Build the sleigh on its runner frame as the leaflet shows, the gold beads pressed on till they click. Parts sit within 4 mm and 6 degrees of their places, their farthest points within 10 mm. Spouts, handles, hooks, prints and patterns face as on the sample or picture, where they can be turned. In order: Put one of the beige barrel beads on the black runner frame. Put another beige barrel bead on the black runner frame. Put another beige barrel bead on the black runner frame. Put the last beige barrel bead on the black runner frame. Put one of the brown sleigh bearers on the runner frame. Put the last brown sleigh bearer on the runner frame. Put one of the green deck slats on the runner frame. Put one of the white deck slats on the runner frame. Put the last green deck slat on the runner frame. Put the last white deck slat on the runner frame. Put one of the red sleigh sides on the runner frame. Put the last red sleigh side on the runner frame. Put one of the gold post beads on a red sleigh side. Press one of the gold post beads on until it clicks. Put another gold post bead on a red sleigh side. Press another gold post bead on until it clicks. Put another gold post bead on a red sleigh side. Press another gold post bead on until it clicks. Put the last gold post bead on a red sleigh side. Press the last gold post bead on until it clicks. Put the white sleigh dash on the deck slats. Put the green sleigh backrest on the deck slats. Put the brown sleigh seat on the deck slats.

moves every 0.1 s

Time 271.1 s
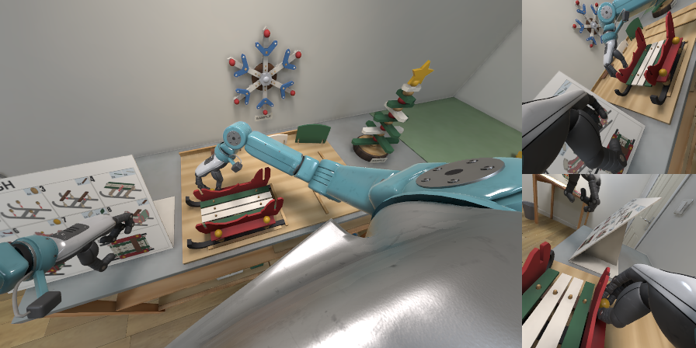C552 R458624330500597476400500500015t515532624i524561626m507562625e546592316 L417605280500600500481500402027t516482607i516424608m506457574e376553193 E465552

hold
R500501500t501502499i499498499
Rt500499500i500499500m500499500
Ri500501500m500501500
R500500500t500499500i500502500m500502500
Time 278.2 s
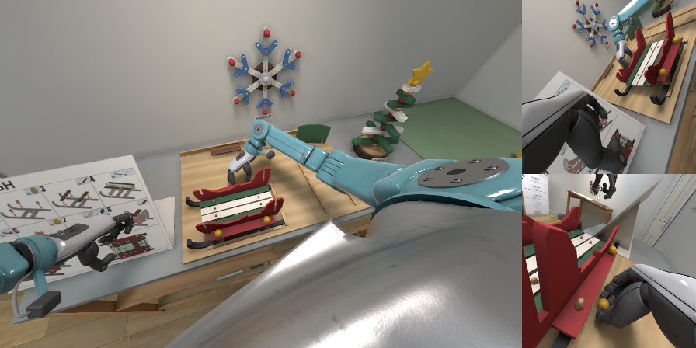C552 R481639346507595470402500478016t515531624i524562626m506561625e551588320 L417605280500600500481500402027t516482607i516424608m506457574e376553193 E465552

Rt500501500i500499500m500500499
Rt501505498i499498499m500499499
Rt501506498
Rt501507498i500496499m500497499
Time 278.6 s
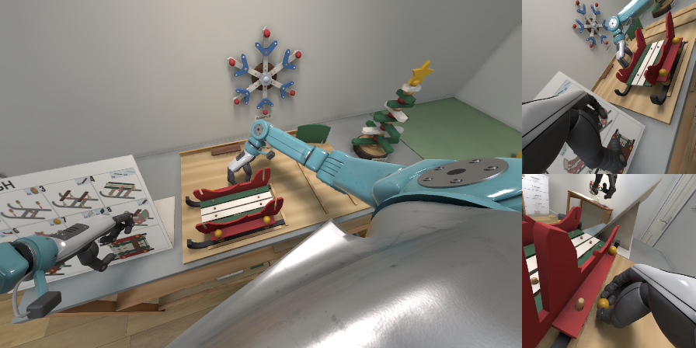C552 R481639346507595470402500478015t515532624i523563626m506561625e551588320 L417605280500600500481500402027t516482607i516424608m506457574e376553193 E465552

Rt501506499
hold
Ri499496499
hold
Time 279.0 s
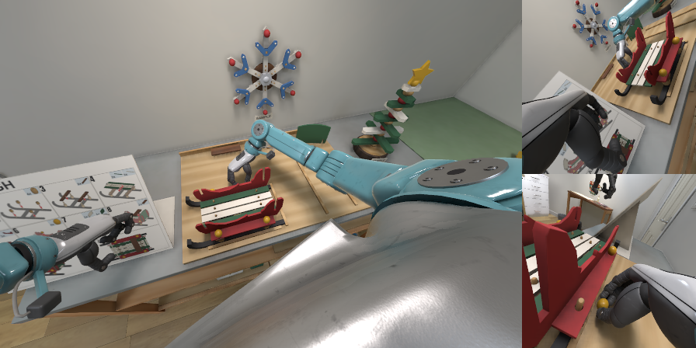C552 R481639346507595470402500478015t515532624i524562626m506561625e551588320 L417605280500600500481500402027t516482607i516424608m506457574e376553193 E465552

R500494500
R500482500
R503469499500502500500
R507459498500503500500
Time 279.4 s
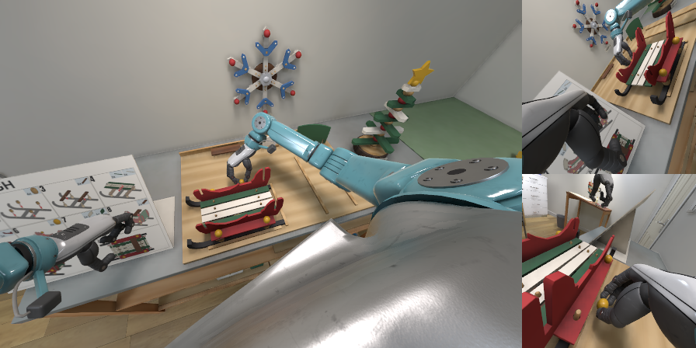C552 R482631346507595470402500479015t515532624i524562626m506561625e554586321 L417605280500600500481500402027t516482607i516424608m506457574e376553193 E465552

R515459495501506500500
R525466490502509500500
R528481488502510501500
R523497490501509501500
